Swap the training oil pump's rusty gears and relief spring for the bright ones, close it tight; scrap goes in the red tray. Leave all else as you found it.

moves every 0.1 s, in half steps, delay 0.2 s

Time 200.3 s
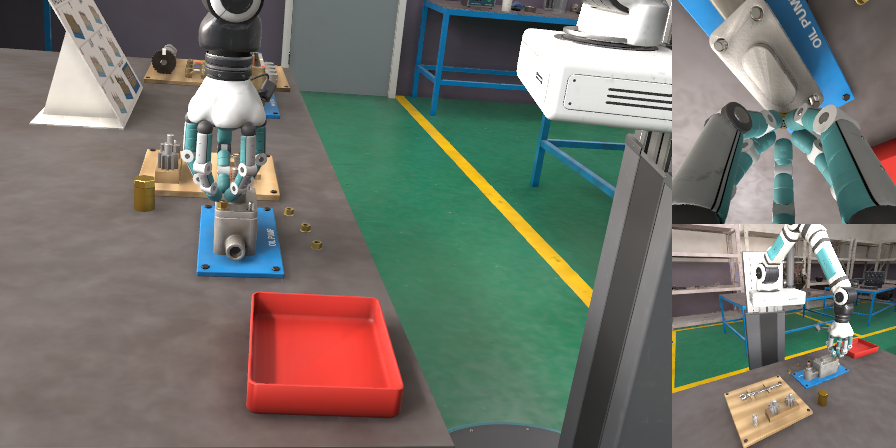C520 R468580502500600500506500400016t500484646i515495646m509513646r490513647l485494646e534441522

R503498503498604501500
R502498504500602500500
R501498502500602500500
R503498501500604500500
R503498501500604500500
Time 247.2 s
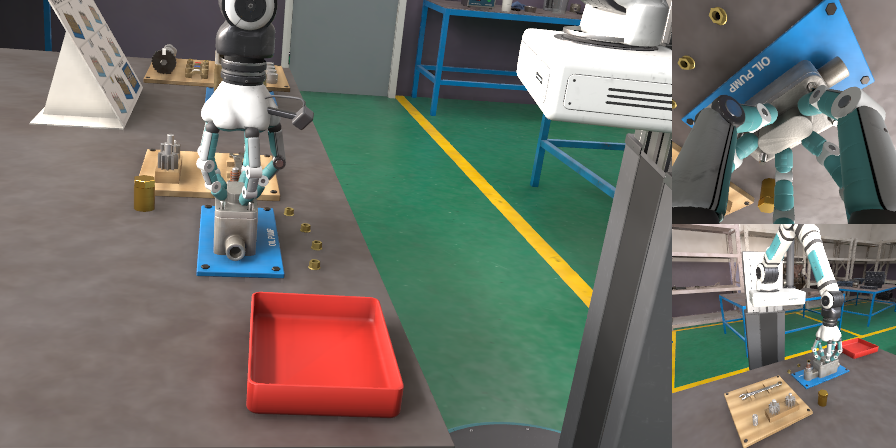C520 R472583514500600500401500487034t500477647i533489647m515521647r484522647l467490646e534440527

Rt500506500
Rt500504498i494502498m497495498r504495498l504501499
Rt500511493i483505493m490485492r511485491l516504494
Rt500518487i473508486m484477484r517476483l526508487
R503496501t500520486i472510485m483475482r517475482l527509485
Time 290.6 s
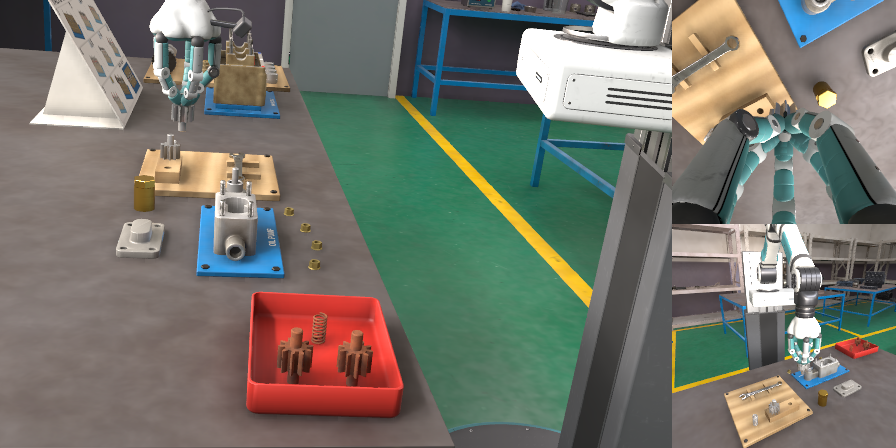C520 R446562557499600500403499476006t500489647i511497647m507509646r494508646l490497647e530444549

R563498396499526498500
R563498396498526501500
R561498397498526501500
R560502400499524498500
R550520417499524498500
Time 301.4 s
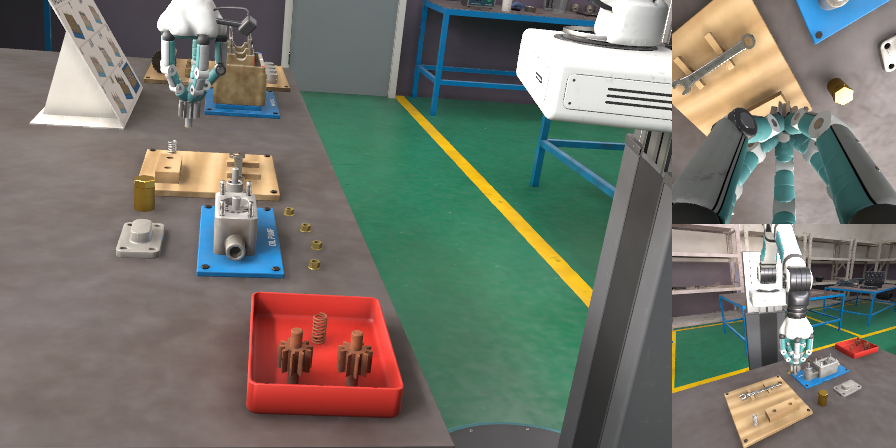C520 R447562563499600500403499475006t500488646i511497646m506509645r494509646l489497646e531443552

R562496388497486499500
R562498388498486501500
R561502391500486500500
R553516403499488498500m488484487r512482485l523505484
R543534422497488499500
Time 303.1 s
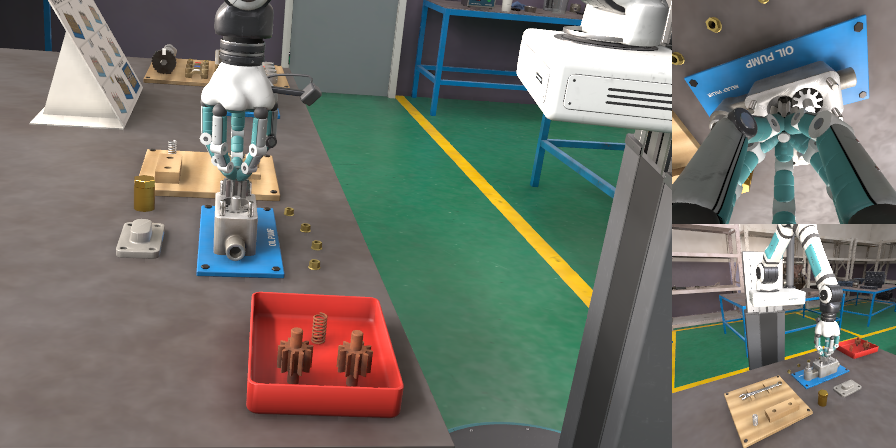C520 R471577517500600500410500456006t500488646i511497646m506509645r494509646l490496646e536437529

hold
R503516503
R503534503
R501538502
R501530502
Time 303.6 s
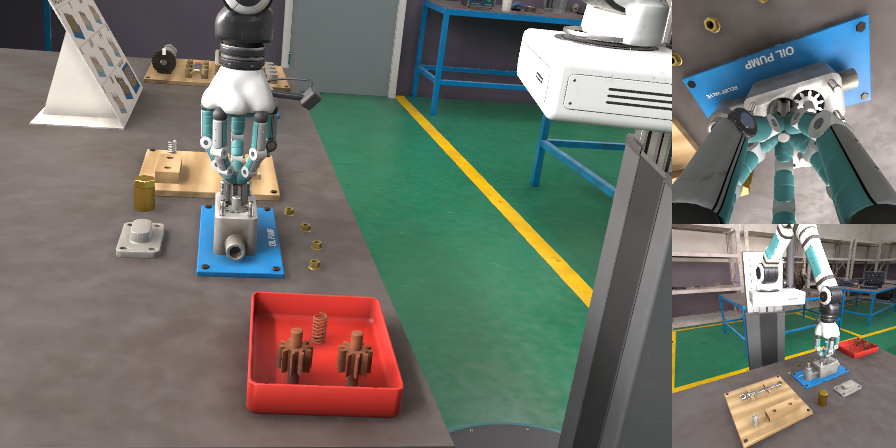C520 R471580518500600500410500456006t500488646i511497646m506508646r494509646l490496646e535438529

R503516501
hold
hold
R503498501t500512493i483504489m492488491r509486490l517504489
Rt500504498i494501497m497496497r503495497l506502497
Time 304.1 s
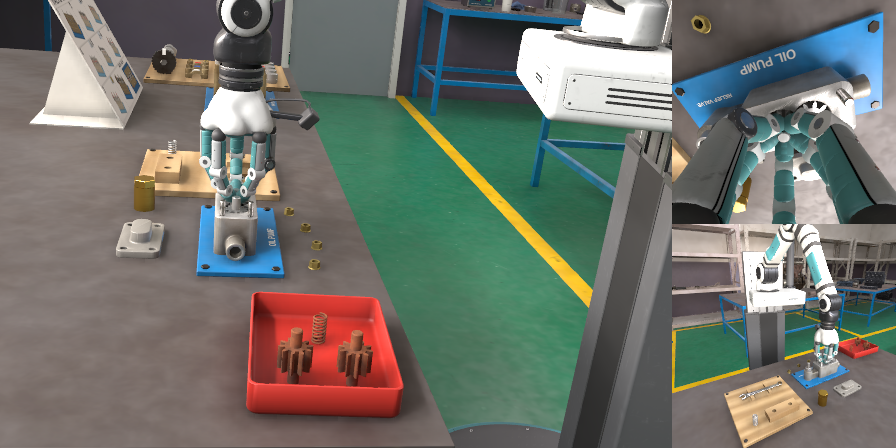C520 R471586518500600500410500456006t500488646i511497646m506508646r494508646l490496646e532442529

Rt500499500i501500500m500501500r500501500l499500500
hold
Rt500499500m501500500r500500499
Ri500500499m501500499r500500499l500500499
Rt500497499i502499499m502502499r499502499l498499499
Rt500494499i506498499m503505499r496505499l494498499
Rt500494500i506498500m503505501r496506500l493498500
Rt500497501r497504501l495499500
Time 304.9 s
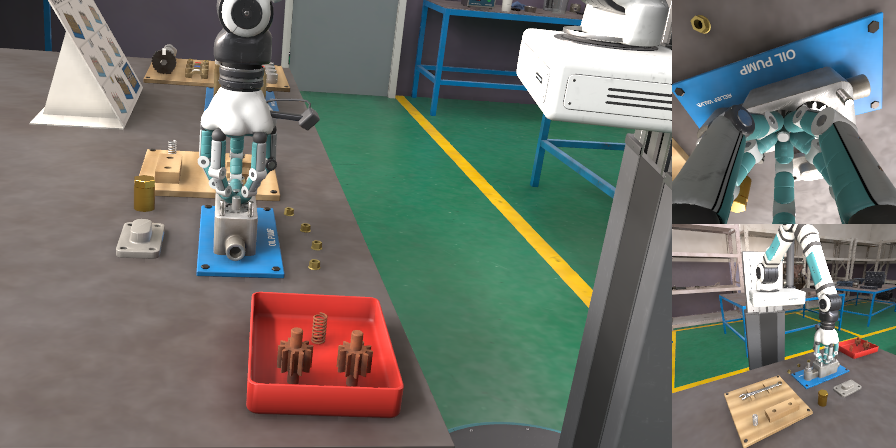C520 R471586517500600500410500456012t500485646i513496646m508511645r492511646l486495647e532442529

R501494502i502499501l498500501
R501478502
R501456502l501500500
R503434501
R503426503
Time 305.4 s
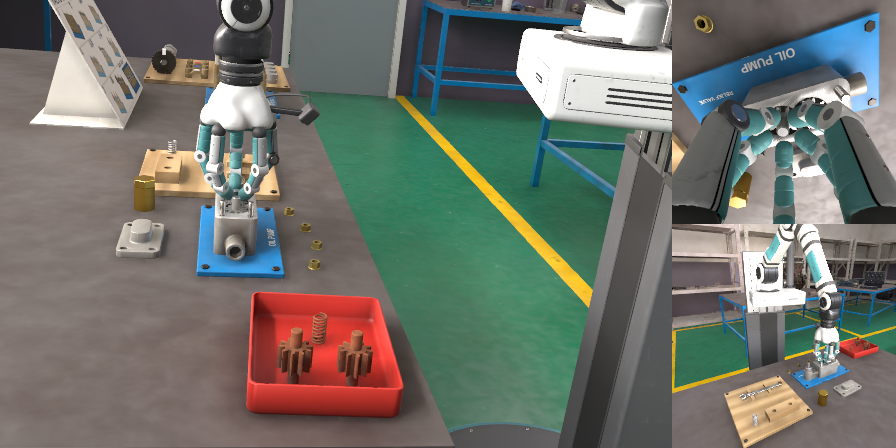C520 R471583517500600500410500456022t500481647i519494647m511515646r489516646l481494647e533441529

R503450501
hold
hold
hold
R489500531t500499500i501500500m501502500r499501500l499500500
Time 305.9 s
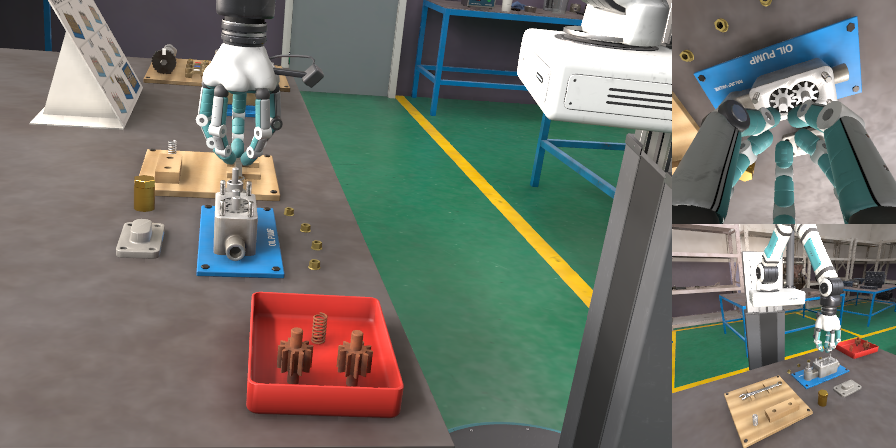C520 R471571517500600500410500456022t500481647i518494647m511515646r489516646l482494647e540434530

R476504562t500497500i502499500m502503500r498502500l497499500
R463508589
R455508605
R451510613i501500500
R451510613
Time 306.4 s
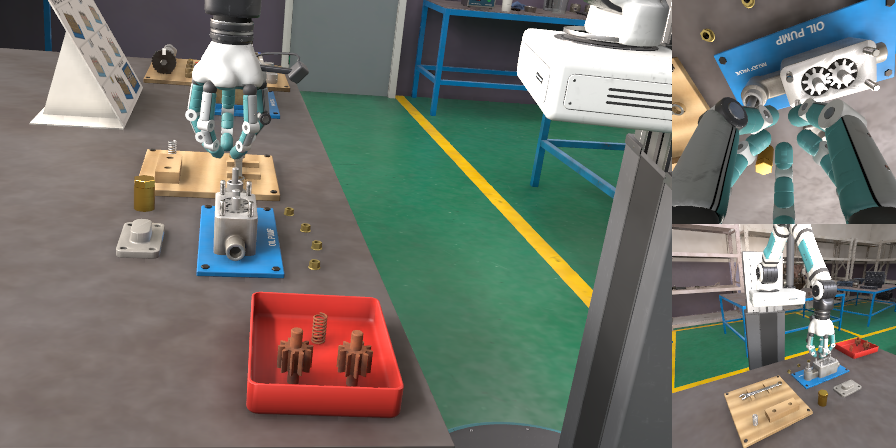C520 R464573532500600500410500456027t500478647i520493647m512518646r487517646l480493646e536436535

R451510613
R451508613
R451508613
R451510613
R450510611
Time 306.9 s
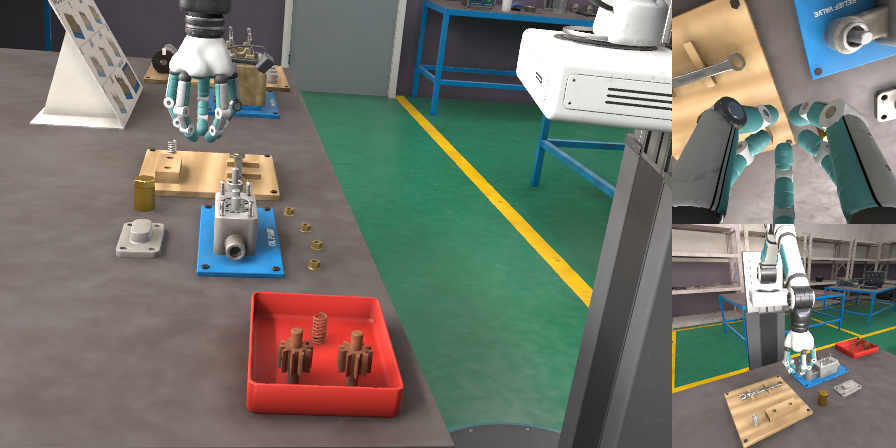C520 R450576563500600500410500456028t500478647i521493647m513518647r487518647l479493647e528446550

R450510611
R452510610
R453510608
R462508591
R470506569
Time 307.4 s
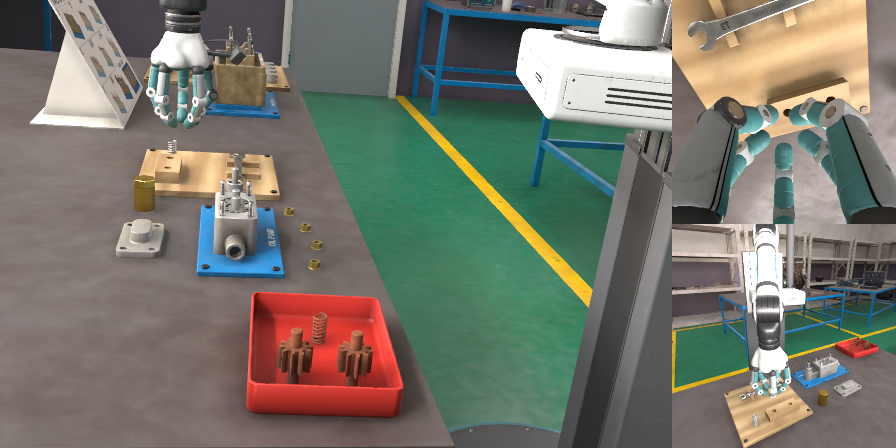C520 R437579593501600499410500456028t500478647i521493647m513518647r487518647l479493647e521463565

R483500537
hold
hold
hold
hold
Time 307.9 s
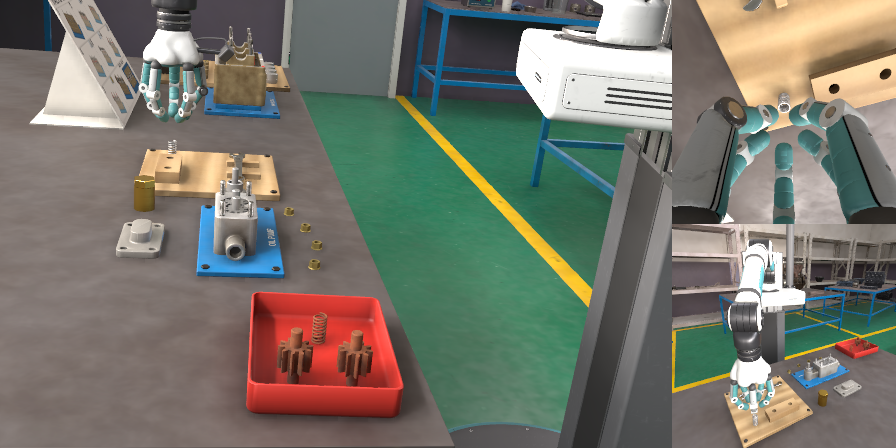C520 R431580606500600500410500456028t500478647i521493647m513518647r487518647l479493647e519478572

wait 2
R502498499
hold
R502500499
hold
R502498499
R502510499
R504532500
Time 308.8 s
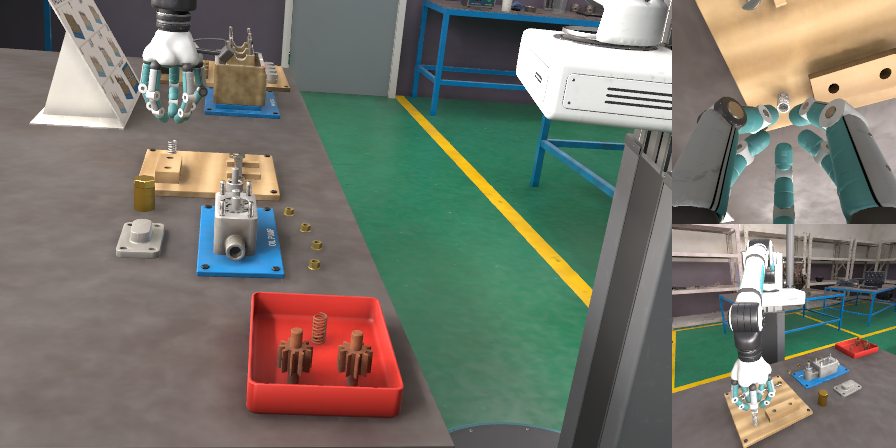C520 R431581606500600500410500456028t500478647i521493647m513518647r487518647l479493647e519478572

R505546502
R503546503
R503538501
R504530498
R502518499
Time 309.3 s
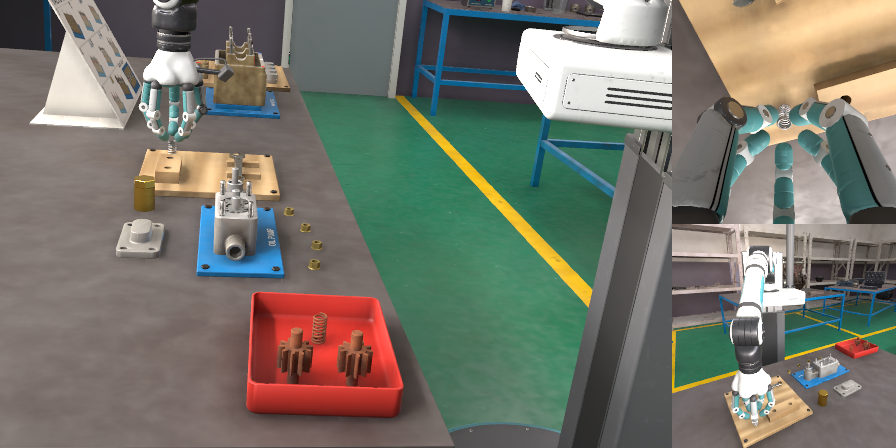C520 R431589606500600500410500456028t500478647i521493647m513518647r487518647l479493647e518483573

hold
hold
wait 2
Rt500503500i498501500m499499500r501499500l502500500
Rt500506500i495502500m497496500r503496500l505501500
hold
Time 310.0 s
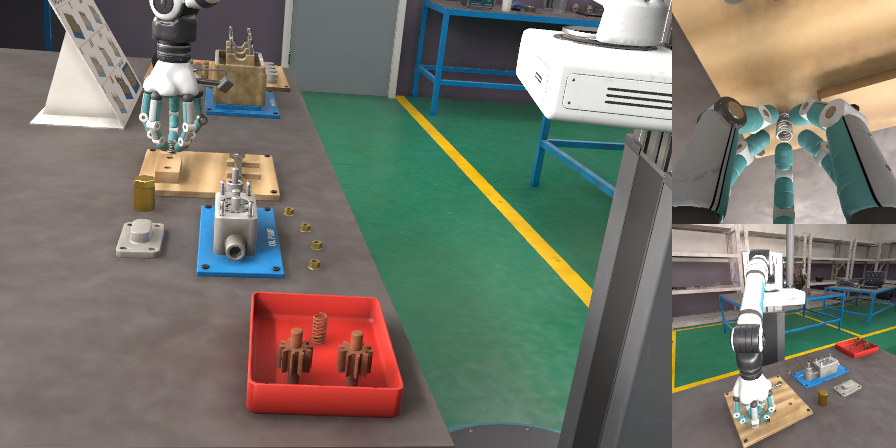C520 R431594606500600500410500456028t500478647i521493647m513518647r487518647l479493647e517487573

Rt500506500i495502500m497496500r503496500l505502500
Rt500506500i495502500m497496500r503496500l505502500
Rt500506500i495502500m497496500r503496500l505502500
Rt500506500i494502500m497495500r503496500l505502500
Rt500501499i499500499m500499499r501499499
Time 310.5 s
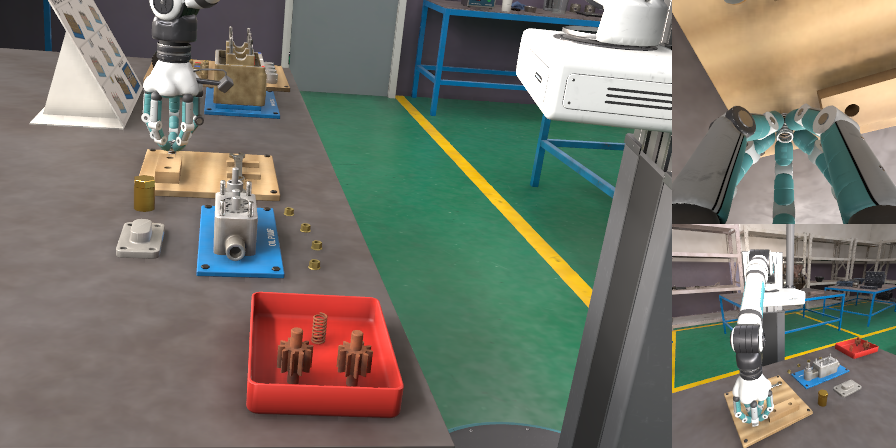C520 R431594606500600500410500456015t500486647i514496647m509513647r490513647l485495647e517487573

Rt500505497i494502497m497495497r504495497l505502497
Rt500508494i489503493m494491493r506491493l510503493
R502496499t500511494i486504492m491489492r508489492l513504492
R502484499l512504492
R502466499t500509495m492490493l511504493
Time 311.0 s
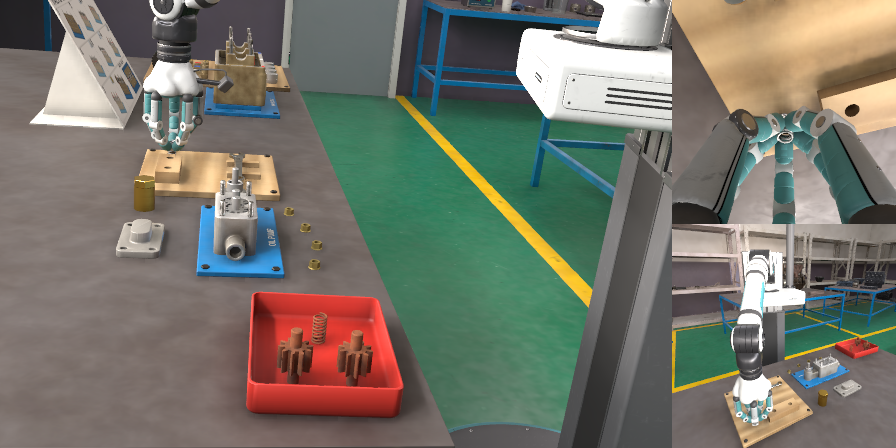C520 R431594606500600500410500456011t500488647i513496647m509512647r491512647l487496647e517487573

R502448499
R503440501
R503460501
R502484499
hold
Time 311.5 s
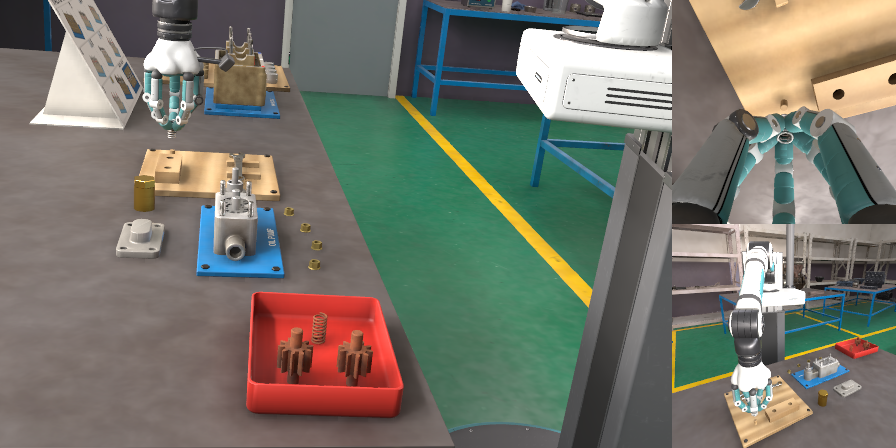C520 R431583606500600500410500456011t500489647i513496647m509512646r492512646l488496646e518480572

hold
R516492476
R531484450
R542476424
R552478410
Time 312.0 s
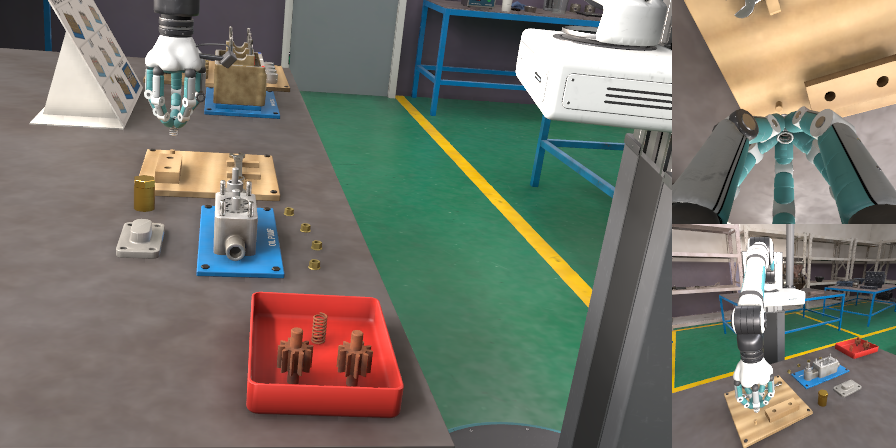C520 R433582602500600500410500456011t500489647i513496647m509512646r492512646l488496646e519476571

R555480402
R557482401
R559484400
R559484400
R556484399
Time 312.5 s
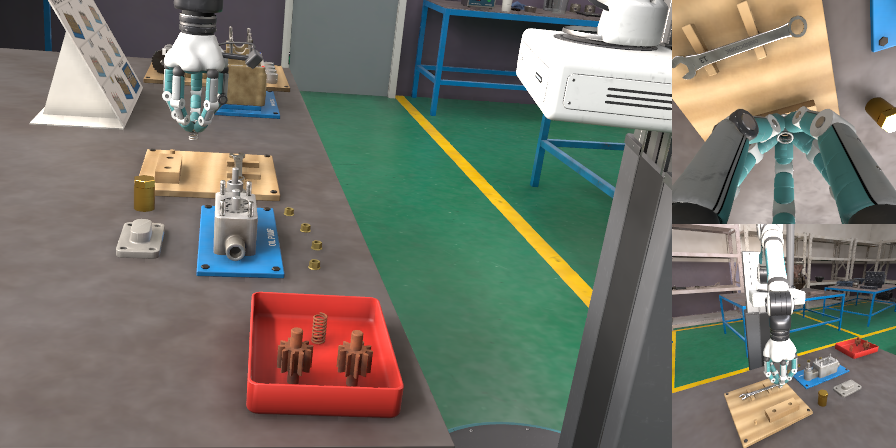C520 R447577577500600500410500456011t500489647i513496647m509512646r492512646l488496646e525453560

R556484399
R557484403
R555484408
R545486421
R534488441
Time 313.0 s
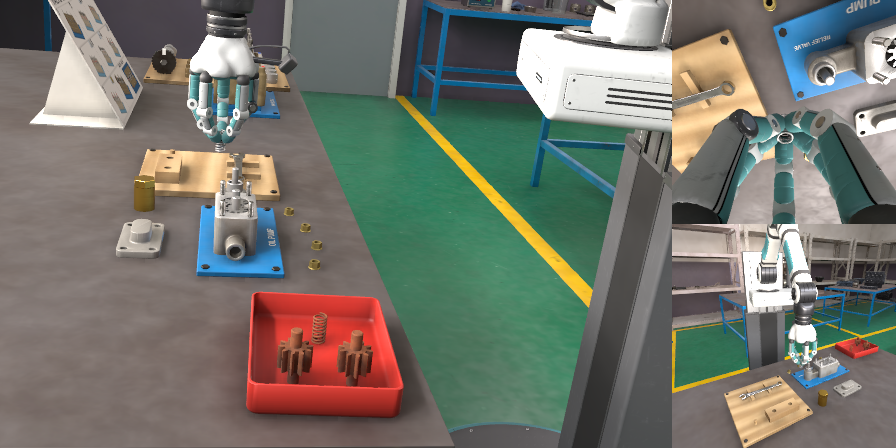C520 R462573549500600501410500456011t500489647i513496647m509512646r492512646l488496646e534439546

R519492468i487504492m491490493
R508496493
hold
hold
hold
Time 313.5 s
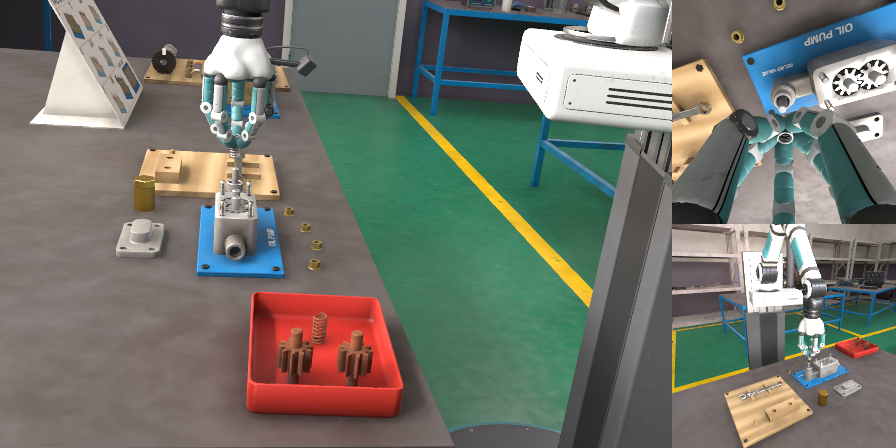C520 R468571539500600500410500456011t500489647i512497647m508512646r491512646l487496646e538434540

hold
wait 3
R503512503
R504526505
R504528505
R503520503
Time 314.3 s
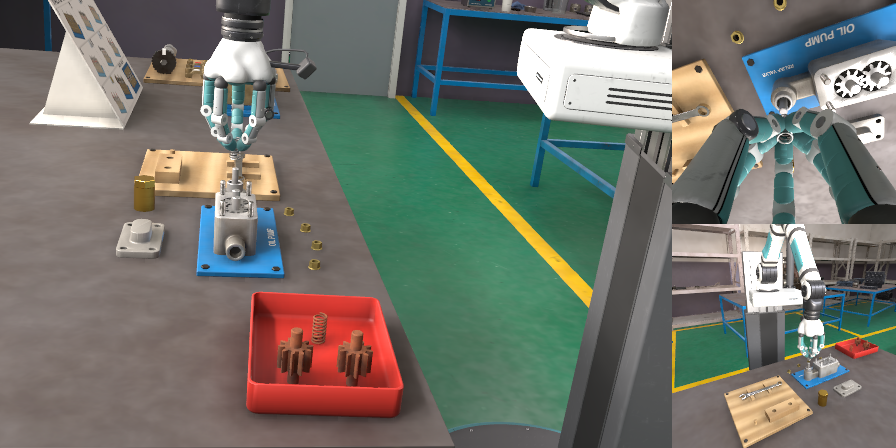C520 R468574539500600500410500456011t500489647i512497647m508512646r491512646l487496646e537435540

R503510501
R503502501
hold
hold
R501516502
R501532502
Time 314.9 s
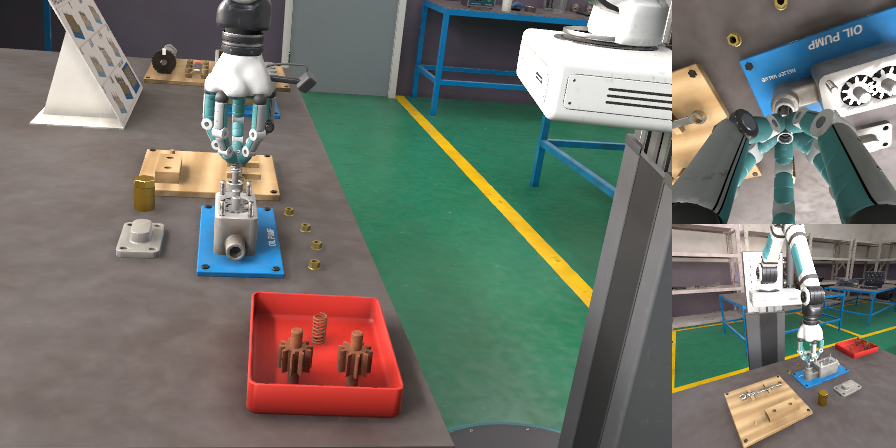C520 R469578539500600500410500456011t500489647i512497647m508512646r491512646l487496646e535437540

R503536501r509490493
R503526501
R503514501
hold
hold
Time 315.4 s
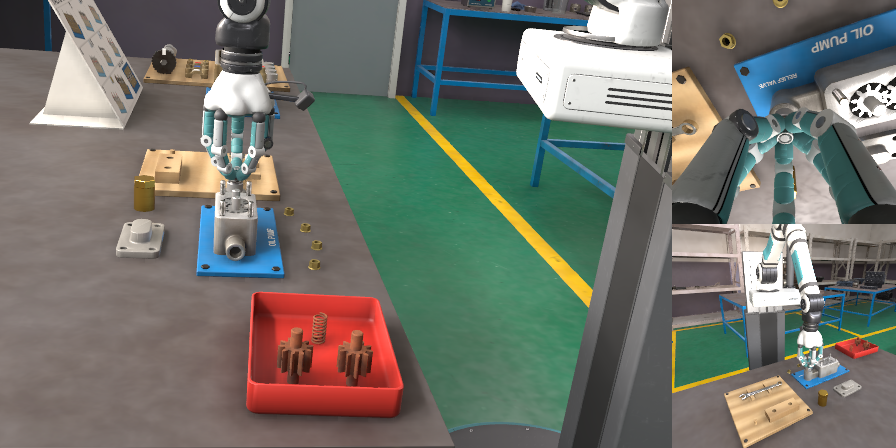C520 R469585539500600500410500456011t500489647i512497647m508512646r491512647l487496646e531441540

Rt500506497i490503495m493492495r507492495l508503496
Rt500502499i497501498m498497498r502497498l503501498
Rt500499500i501500500m500501500r500501500l499500500
hold
Rt500499500m500501500r500501500l499500500
Ri501500500m500501500r499501500
Rt500497499i503499499m502502499r498502499l497499499
Rt500492499i507497499m504506499r496506499l494498499
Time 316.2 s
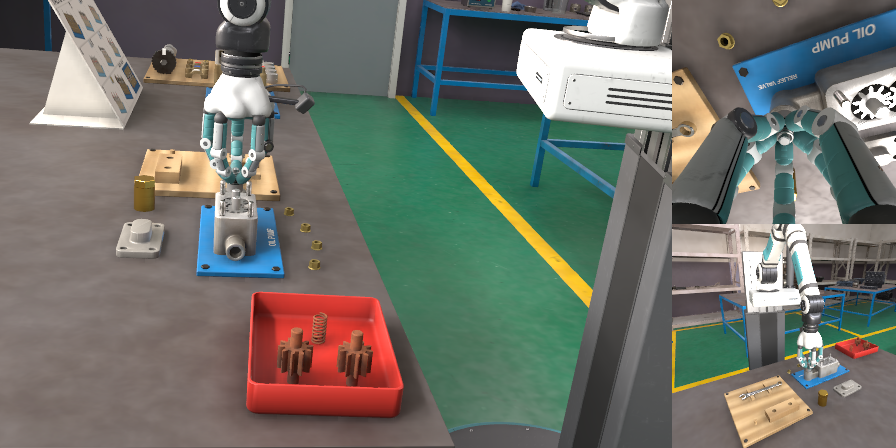C520 R469585539500600500410500456014t500487647i514496647m509513647r491513647l486495647e531442540

Rt500492500m505506500l493498500
Rm503504500r497504500l495498500
Ri502499501m501501501r499501501l498499501
Rt500499500m500499500
R501494502
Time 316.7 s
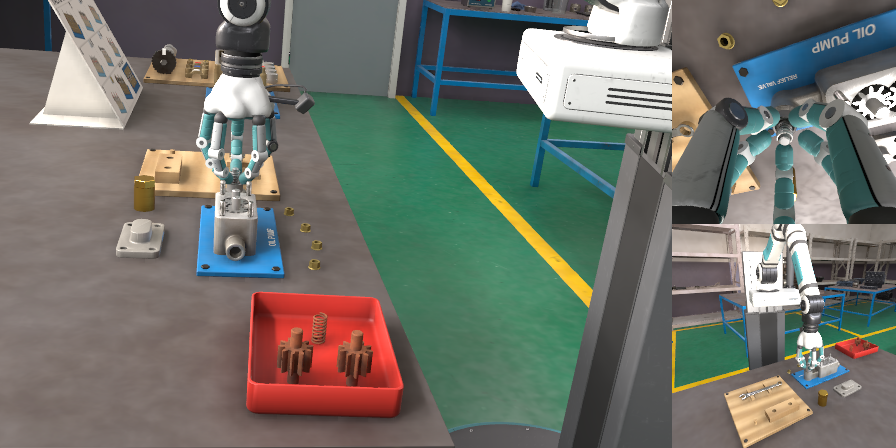C520 R469585539500600500410500456028t500479647i520494646m513519646r487519646l480493646e531442540

R501478502
R503460501
R503440503
R503432503
R501454502
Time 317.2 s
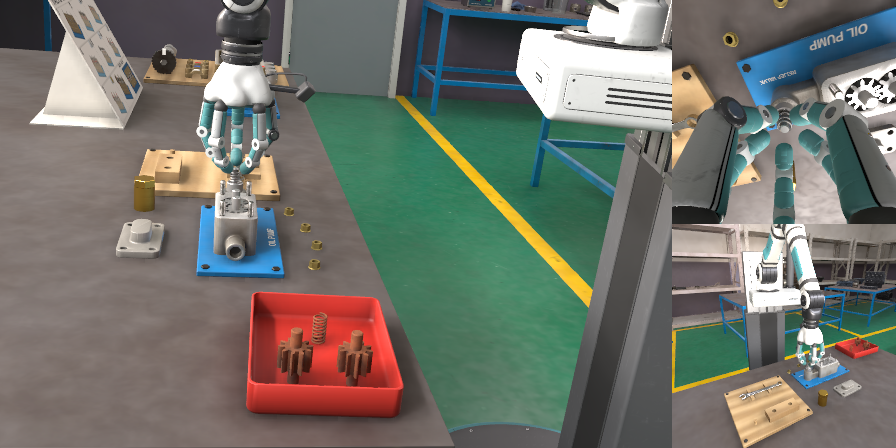C520 R469579539500600500410500456029t500478647i521493647m513518647r487518647l479493647e533439540

R501484502
hold
hold
R480506478500508500500t500498500i502499500m500501500r499501500l498500500
R457514453500514500500t500495500i505498500m502504500r497503500l495499500
